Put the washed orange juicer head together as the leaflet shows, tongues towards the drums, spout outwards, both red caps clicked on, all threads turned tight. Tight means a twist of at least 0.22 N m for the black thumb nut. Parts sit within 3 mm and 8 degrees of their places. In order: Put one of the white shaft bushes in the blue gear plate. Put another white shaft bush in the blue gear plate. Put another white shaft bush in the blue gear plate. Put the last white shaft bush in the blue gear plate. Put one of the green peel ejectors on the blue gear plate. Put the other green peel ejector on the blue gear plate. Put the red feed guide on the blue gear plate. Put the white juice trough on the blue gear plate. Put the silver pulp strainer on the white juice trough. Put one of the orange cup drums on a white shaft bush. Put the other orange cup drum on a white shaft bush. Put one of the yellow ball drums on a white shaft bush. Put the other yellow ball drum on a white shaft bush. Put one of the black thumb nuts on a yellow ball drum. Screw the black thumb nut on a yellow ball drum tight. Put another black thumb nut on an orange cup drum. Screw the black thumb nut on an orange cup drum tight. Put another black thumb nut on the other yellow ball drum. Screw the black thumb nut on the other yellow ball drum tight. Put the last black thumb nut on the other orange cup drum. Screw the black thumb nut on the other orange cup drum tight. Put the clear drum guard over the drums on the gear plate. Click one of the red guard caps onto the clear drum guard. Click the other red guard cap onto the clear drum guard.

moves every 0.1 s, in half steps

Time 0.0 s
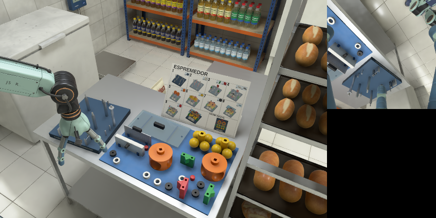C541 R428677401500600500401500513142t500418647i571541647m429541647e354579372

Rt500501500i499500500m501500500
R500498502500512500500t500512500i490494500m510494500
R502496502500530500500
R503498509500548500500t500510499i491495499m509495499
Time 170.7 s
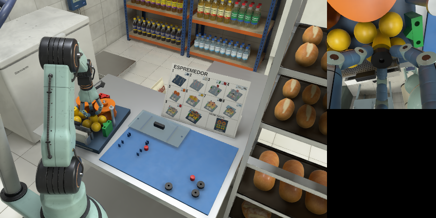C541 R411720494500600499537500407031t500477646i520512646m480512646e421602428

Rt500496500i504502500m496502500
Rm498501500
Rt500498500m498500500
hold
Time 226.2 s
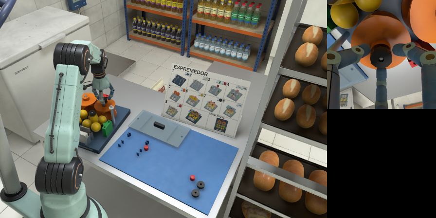C541 R421721519500600500483500599039t500472647i524514647m476514646e424615443

R500500500500390498500
R498500500500392500500
R500500500498392500500
R500500500500392500500
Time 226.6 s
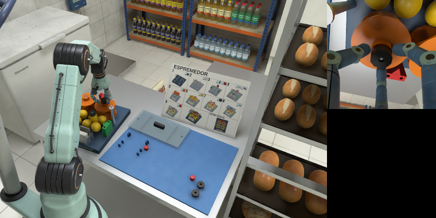C541 R421721519500600500415500553039t500472647i524514647m476514646e423615443

R500500500500392500500
R500500500500390500500
R500500500500390500500
R500500500500390498500
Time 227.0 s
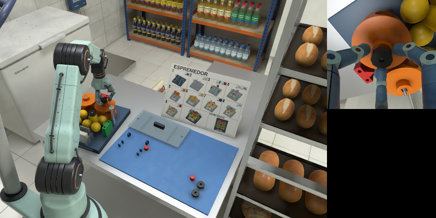C541 R421721519500600500404500473039t500472647i524514647m476514646e423615443

R500500500500392498500
R500500500500390500500t500505500i496497500m503498501
R500500500500392500500
R500500500500398500500t500505500i496497500m504498500
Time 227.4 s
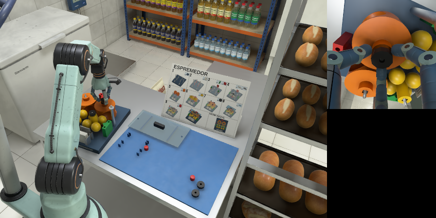C541 R421721519500600500455500411033t500476647i521512647m478512647e423615443

R500500500500438500500t500504499i495497498m505497498
R500500500500486500500t500507497i490494495m510494495
R500500500500542500500t500501500i498498500m501500500
R500500500500588500500
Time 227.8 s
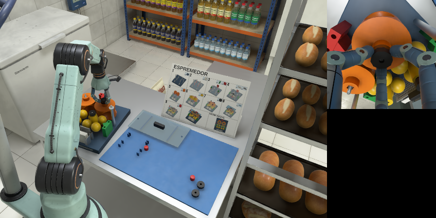C541 R421721519500600500467500406029t500478646i520512646m481512646e423615443

R500500500500606500500t500502499i496498499m502498499
R500500502500608500500t500506497i491497496m507494496
R500500502500610500500
R500500500500608500500t500505498i493498497m505494497
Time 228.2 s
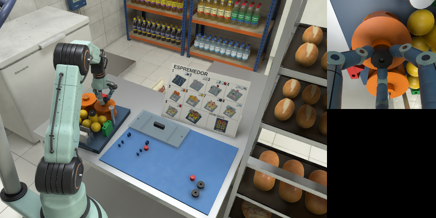C541 R421721519500600500408500460028t500478646i519511647m482512646e423615443

R500500500500608500500t500506498i491496496m506493497
R500498502500608500500t500508497i489495495m508491496
R500498502500610500500t500509497m509491496
R500500500500608500500
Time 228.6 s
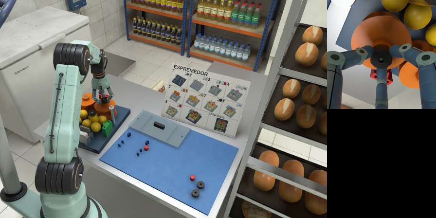C541 R421721519500600499409500541028t500478646i519511646m482511646e423615443

R502500500502608500500t500508497i490496496m508492496
R502500500500610500500t500507497i491497496m507492496
R500500500500608500500t500506498i492497497m505493497
R500500500500610500500t500505498i493498497
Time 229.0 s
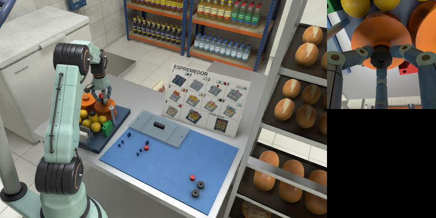C541 R421721519500600500468500595028t500478646i519511646m481511646e423615443

R500500500500610500500i494498497m504494497
R502500500500610500500i495498498
R500500500502610500500
R500500500502610500500t500507497i493497497m507493496
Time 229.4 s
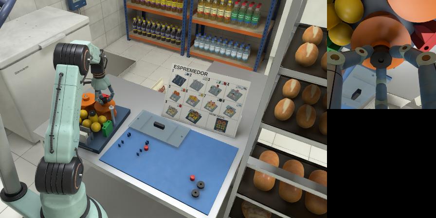C541 R421721519500600500549500587028t500478646i518511646m480511646e423615443

R500500500500608502500t500508497i492496497m508492496
R500500500500610502500t500509497i491495496m509492496
R500500500500610500500m510491495
R500500500500608500500
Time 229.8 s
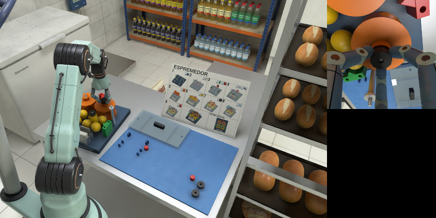C541 R421721519500600499597500522028t500478646i518511646m480511646e423615443

R500500500500608500500t500508497i492495497m508492496
R500500500500608498500t500507497i494496497m507493496
R500500500500612498500t500506498m506493497
R500500500502610500500t500505498i496497498m505495498
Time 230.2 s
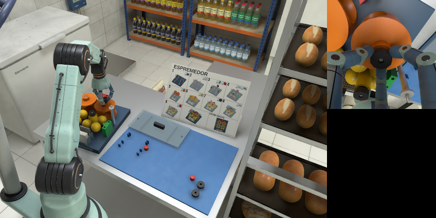C541 R421721519500600499582500443028t500478646i518512646m480511646e423615443

R500500500502610500500t500501499i499499499m502498499
R498500502500602500500t500499500i501500500m499500500
R498500502500564500500t500497500i502501500m497501500
R500500500500522500500t500495500i503502500m496501500
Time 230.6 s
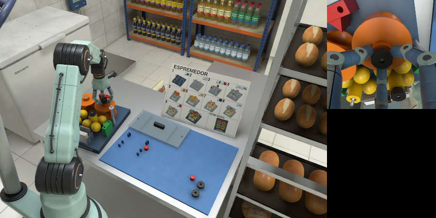C541 R421721519500600500528500404032t500477646i520512646m479512647e423615443

Rt500496500
R500500500m499501500
Rt500499500i502501500
hold
R500500500500492500500
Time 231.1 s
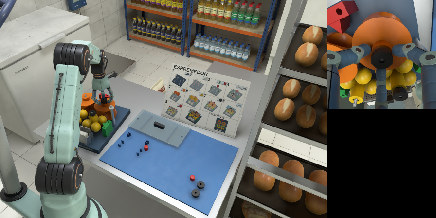C541 R421721519500600500526500403038t500473646i523514646m476513646e423615443

R500500500500454500500i501500500m499501500
R500500500500412500500
R500500500500394500500
R500500500500392500500
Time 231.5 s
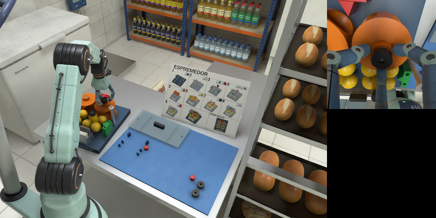C541 R421721519500600500573500432040t500472646i524514646m476514646e423615443

R500500500500390500500
R500500500500390500500
R500500500500390500500
R500500500500392500500
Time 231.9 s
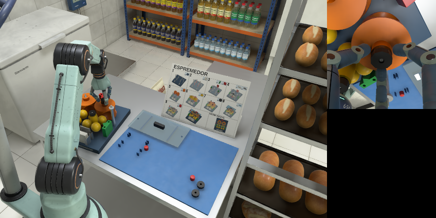C541 R421721519500600500600500508040t500472646i524514646m476514646e423615443

R500500500500390500500
R500500500500392500500
R502500500500390500500
R502500500500392500500
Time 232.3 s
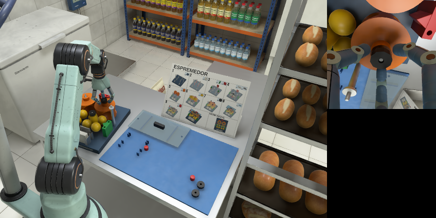C541 R421721519500600500561500579040t500472646i524514646m476514646e423615443

R500500500500390500500
R498500500500390498500
R500500500500390498500
R500500500500392500500
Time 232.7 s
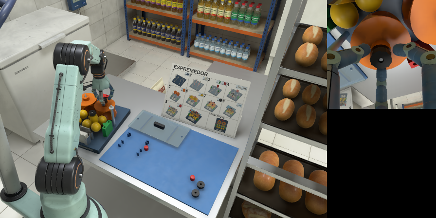C541 R421721519500600500482500598040t500472646i524514646m476514646e423615443

R500500500498392500500
R500500500498392500500
R500500500500392500500
R500500500500390500500
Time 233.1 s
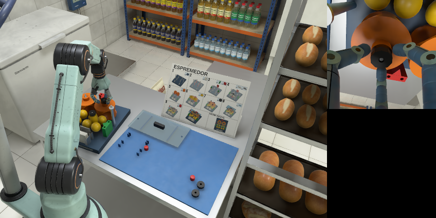C541 R421721519500600500416500554040t500472646i524514646m476514646e423615443

R500500500500390500500
R500500500500392500500
R500500500500392500500
R500500500500392500500
